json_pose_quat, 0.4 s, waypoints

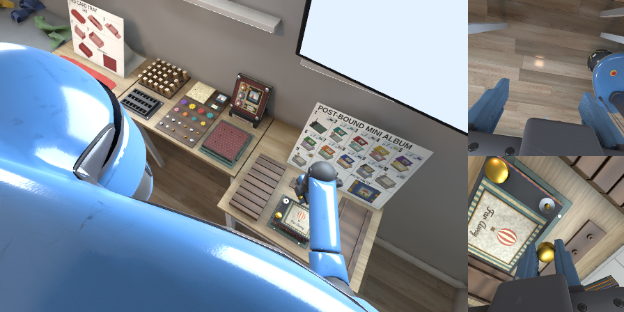R 452 -37 102, 0 0 -100, 68 74 0, 24. L 258 698 200, 0 0 -100, 0 -100 0, 94. Base. Camera 85 35 938, 40 25 -88, 54 -84 0
{"right": {"position": [0.452, -0.037, 0.102], "rotation": [0.002, 0.364, 0.932, 0.000], "gripper": 0.024}, "left": {"position": [0.258, 0.698, 0.200], "rotation": [0.000, 1.000, 0.000, 0.000], "gripper": 0.094}, "base": [0.000, 0.000, 0.000]}

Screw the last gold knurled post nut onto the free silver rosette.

{"right": {"position": [0.420, -0.003, 0.102], "rotation": [-0.001, 0.230, 0.973, 0.002], "gripper": 0.000}}
